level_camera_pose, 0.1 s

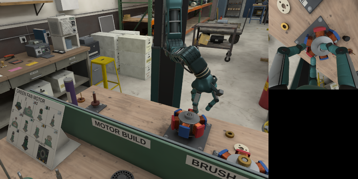R 282 457 671, -1 100 0, -98 -1 21, 48, tips 0 -32 153, 28 16 152, -28 16 152. Base. Camera 1383, -1 47 88, 100 3 0
R570614418499600500402499521048t500500500i500500500m500500500 B500500500

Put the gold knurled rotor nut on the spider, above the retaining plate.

R584617417500600500407500536048
